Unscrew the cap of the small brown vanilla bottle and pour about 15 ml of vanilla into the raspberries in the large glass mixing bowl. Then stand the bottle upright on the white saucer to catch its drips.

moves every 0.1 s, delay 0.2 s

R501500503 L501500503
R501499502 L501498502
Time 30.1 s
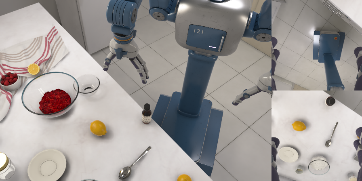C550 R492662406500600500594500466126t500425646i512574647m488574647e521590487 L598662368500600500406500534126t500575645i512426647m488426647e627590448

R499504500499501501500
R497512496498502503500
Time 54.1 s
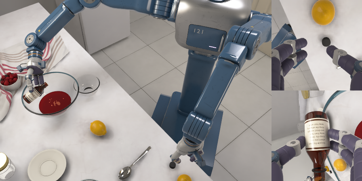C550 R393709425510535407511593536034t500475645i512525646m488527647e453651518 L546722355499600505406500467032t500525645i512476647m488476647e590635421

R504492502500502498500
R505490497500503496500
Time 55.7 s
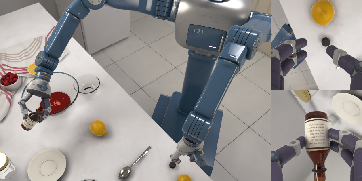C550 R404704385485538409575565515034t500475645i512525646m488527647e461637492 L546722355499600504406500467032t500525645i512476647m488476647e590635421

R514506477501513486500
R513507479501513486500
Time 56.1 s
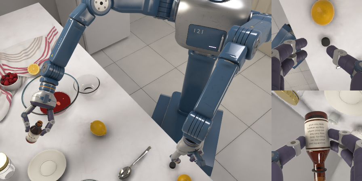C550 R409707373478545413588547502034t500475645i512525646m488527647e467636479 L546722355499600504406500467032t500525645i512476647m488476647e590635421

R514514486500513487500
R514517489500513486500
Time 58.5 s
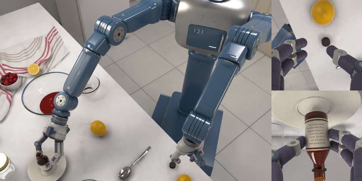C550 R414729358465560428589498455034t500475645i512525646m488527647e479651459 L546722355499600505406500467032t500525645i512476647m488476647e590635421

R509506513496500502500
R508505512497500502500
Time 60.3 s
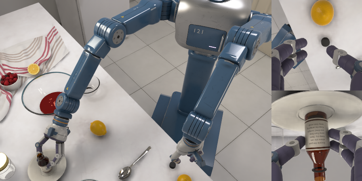C550 R414733358465557425590498456039t500472645i512527646m488529647e478653459 L546722355499600504406500467032t500525645i512476647m488476647e590635421

Rm500504500
hold
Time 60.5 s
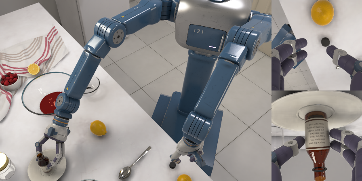C550 R414733358465556425590498456051t500466645i512533647m488535647e478653459 L546722355499600504406500467032t500525645i512476647m488476647e590635421

hold
hold
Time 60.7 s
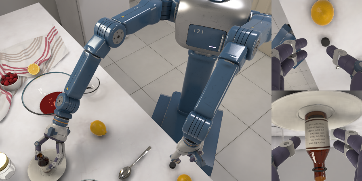C550 R414733358465556425590498456058t500462645i512536646m488537646e478653459 L546722355499600504406500467032t500525645i512476647m488476647e590635421

R510496512t500500501
R511491512
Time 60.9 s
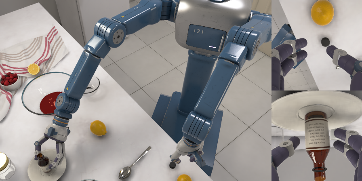C550 R414733358465556425590498456058t500462645i512537646m488537647e478653459 L546722355499600504406500467032t500525645i512476647m488476647e590635421

R511483513
R512477515
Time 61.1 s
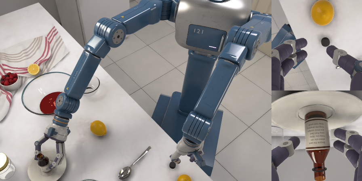C550 R414732358465556425590498456058t500462645i512537646m488537647e478651459 L546722355499600504406500467032t500525645i512476647m488476647e590635421

R512469516
R513462517
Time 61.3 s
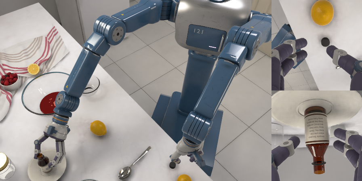C550 R414728359465556425590498456058t500462646i512537646m488537647e478647461 L546722355499600505406500467032t500525645i512476647m488476647e590635421

R513458519
R513457520499501501500
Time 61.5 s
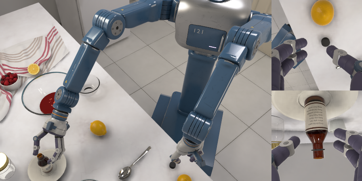C550 R415720360465556425590498456058t500462646i512537646m488537647e477640464 L546722355499600505406500467032t500525645i512476647m488476647e590635421

R513464519
R512473517
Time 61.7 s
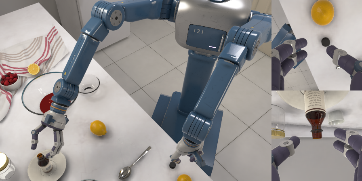C550 R416711362465556425590498456058t500462646i512537646m488537647e477632468 L546722355499600505406500467032t500525645i512476647m488476647e590635421

R510482514
R509492512
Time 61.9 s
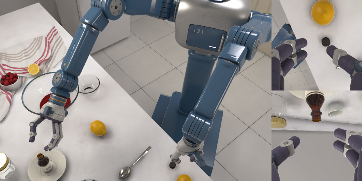C550 R417702364464556425589498455058t500462646i512537646m488537647e477627472 L546722355499600505406500467032t500525645i512476647m488476647e590635421

R509499510
R508502509 L506505511
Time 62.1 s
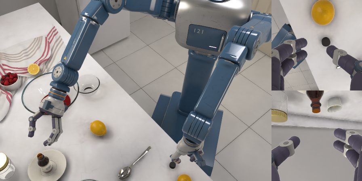C550 R417698365464555425589498455058t500462646i512537646m488537647e478624473 L546722355499600505406500467032t500525645i512476647m488476647e590635421

hold
hold
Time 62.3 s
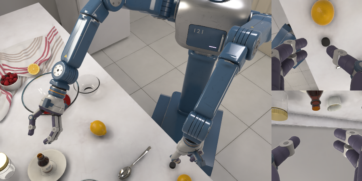C550 R417698365464556425589498455058t500462646i512537646m488537647e478624474 L546722355499600505406500467032t500525645i512476647m488476647e590635421

hold
hold
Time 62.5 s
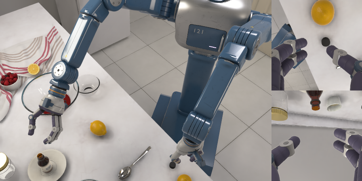C550 R417697365464556425589498455058t500462646i512537646m488537647e478624474 L546722355499600505406500467032t500525645i512476647m488476647e590635421

hold
hold
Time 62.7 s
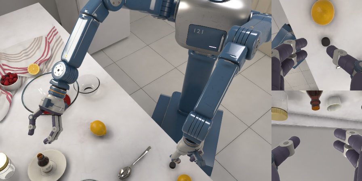C550 R417698365464556425589498455058t500462646i512537646m488537647e478624474 L546722355499600505406500467032t500525645i512476647m488476647e590635421

hold
hold
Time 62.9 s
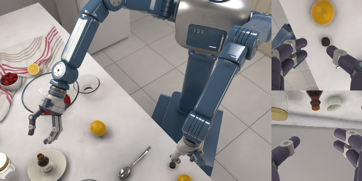C550 R417698365464556425589498455058t500462646i512537646m488537647e478624474 L546722355499600505406500467032t500525645i512476647m488476647e590635421

hold
hold
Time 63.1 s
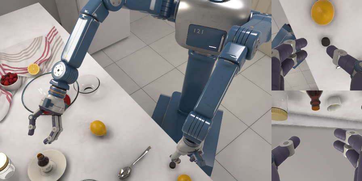C550 R417698365464556425589498455058t500462646i512537646m488537647e478624474 L546722355499600505406500467032t500525645i512476647m488476647e590635421

hold
hold
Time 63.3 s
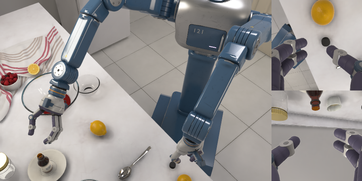C550 R417698365464556425589498455058t500462646i512537646m488537647e478624474 L546722355499600505406500467032t500525645i512476647m488476647e590635421

hold
hold
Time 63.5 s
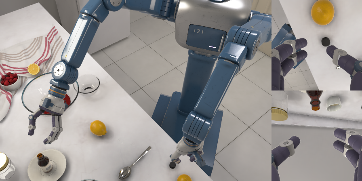C550 R417698365464556425589498455058t500462646i512537646m488537647e478624474 L546722355499600505406500467032t500525645i512476647m488476647e590635421

hold
hold
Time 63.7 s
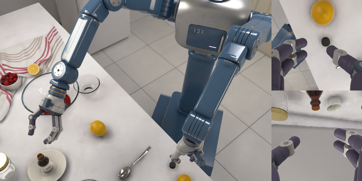C550 R417698365464556425589498455058t500462646i512537646m488537647e478624474 L546722355499600505406500467032t500525645i512476647m488476647e590635421

done
